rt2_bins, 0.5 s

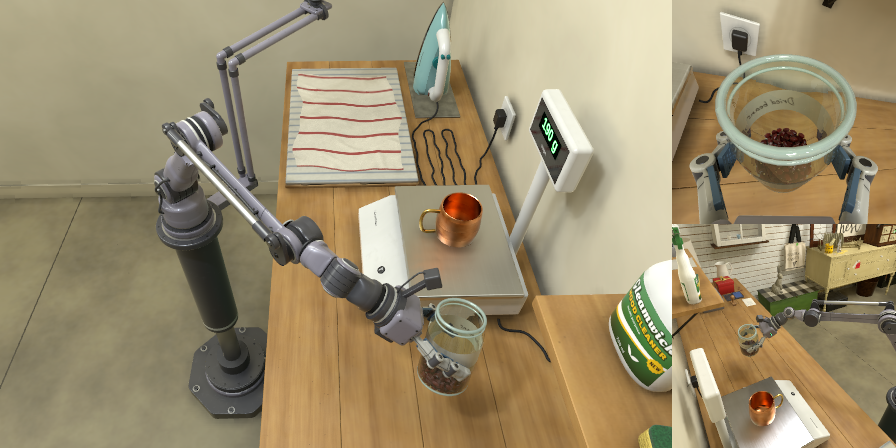R 748 53 196, 74 40 -54, 60 -74 28, 86. Camera 872 -368 952, -45 48 -75, 73 69 0

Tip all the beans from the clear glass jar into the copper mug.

0 91 183 151 69 99 133 87
